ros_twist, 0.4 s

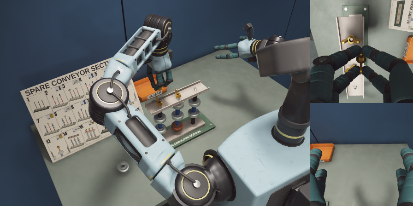R 584 -271 284, 90 8 -44, 9 -100 -1, 112, tips 19 -66 131, 19 66 131, -19 66 131, -19 -66 131. L 509 89 289, 1 0 -100, 100 6 1, 0, tips 18 7 130, 19 -8 131, -19 -8 131, -19 7 131. Base. Camera -214 439 941, 67 -30 -68, -44 -90 -4

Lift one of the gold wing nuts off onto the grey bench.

right_twist: {linear: {x: 0.000, y: 0.000, z: 0.000}, angular: {x: 0.00, y: 0.00, z: 0.00}}
right_gripper: {position: 0.112}
right_thumb: {thumb_x: 0.000, thumb_y: 0.000, thumb_z: 0.000}
right_index: {index_x: 0.000, index_y: 0.000, index_z: 0.000}
right_middle: {middle_x: 0.000, middle_y: 0.000, middle_z: 0.000}
right_ring: {ring_x: 0.000, ring_y: 0.000, ring_z: 0.000}
left_twist: {linear: {x: 0.011, y: 0.220, z: -0.022}, angular: {x: 0.00, y: 0.00, z: -1.07}}
left_gripper: {position: 0.000}
left_thumb: {thumb_x: 0.000, thumb_y: 0.000, thumb_z: 0.000}
left_index: {index_x: 0.000, index_y: 0.000, index_z: 0.000}
left_middle: {middle_x: 0.000, middle_y: 0.000, middle_z: 0.000}
left_ring: {ring_x: 0.000, ring_y: 0.000, ring_z: 0.000}
cmd_vel: {linear: {x: 0.000, y: 0.000}, angular: {z: 0.000}}
